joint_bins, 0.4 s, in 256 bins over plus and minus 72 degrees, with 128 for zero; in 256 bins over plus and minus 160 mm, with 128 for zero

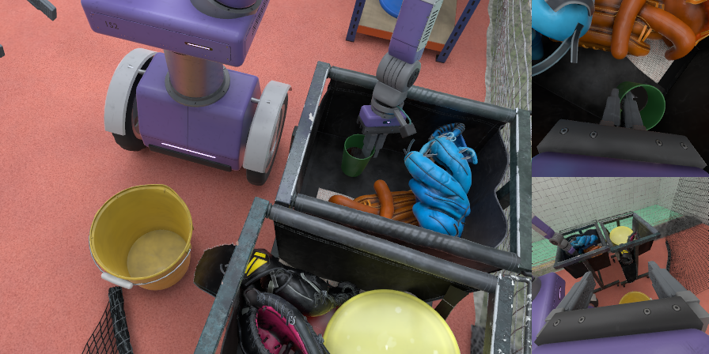R joints 1 8 -12 128 62 56 47, 396 -86 886, 27 86 -42, 96 -29 3, 94. L joints 93 45 20 113 68 0 52, 179 531 495, 28 3 -96, 41 -91 9, 10. Torso joints 8. Camera 796 402 1361, -47 -10 -88, -27 96 4

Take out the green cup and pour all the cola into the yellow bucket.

128 128 128 128 128 128 128 255 103 107 99 137 122 147 146 18 128
